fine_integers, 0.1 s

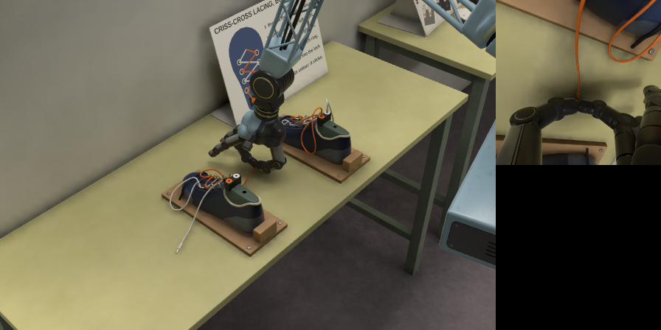R 728 -149 16, 15 2 -99, 99 3 15, 0, tips 0 -11 158, 30 116 164, 0 7 160, -30 116 163. Base. Camera 60 969 1087, 41 -66 -63, -86 -52 -2
72783,-14877,1583,21104,21837,1797,0,0,-1056,15809,3034,11565,16424,0,685,16019,-3034,11602,16347,0,0,0

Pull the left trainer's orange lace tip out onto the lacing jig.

72721,-14262,532,21094,21839,1776,0,0,-734,15602,3034,11393,16561,0,145,15697,-3034,11473,16471,-4,0,2
